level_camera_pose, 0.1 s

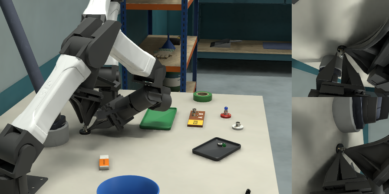R -156 502 1252, -76 55 35, -49 -83 25, 0. L -171 483 1262, -32 92 -25, 67 3 -74, 19. Camera 517, 0 31 95, 100 1 0
R461626563424555535451417525000 L457621566468592475567503426019

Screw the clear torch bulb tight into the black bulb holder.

R461626563424555535450417525000 L457621566469592475568503427018
